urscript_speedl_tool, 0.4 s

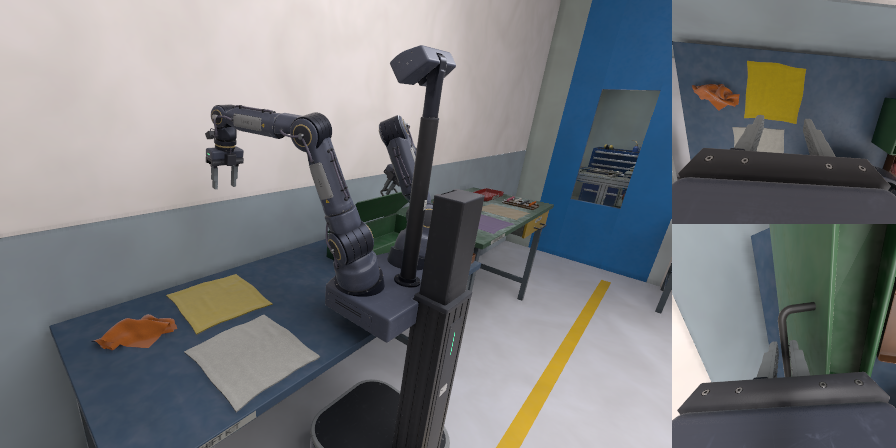R 269 406 1675, -33 88 34, 62 47 -63, 16. L -359 292 1170, -9 99 10, 71 0 70, 56. Base. Camera 1523, 2 33 94, 100 -6 0

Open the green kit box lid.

speedl(in_tool([0.000, -0.120, 0.012, -0.15, 0.00, 0.02]), a=5) # right
rq_move(220) # right
speedl(in_tool([0.000, 0.000, 0.000, 0.00, 0.00, 0.00]), a=5) # left
rq_move(124) # left
set_base([0.000, 0.000, 0.000])
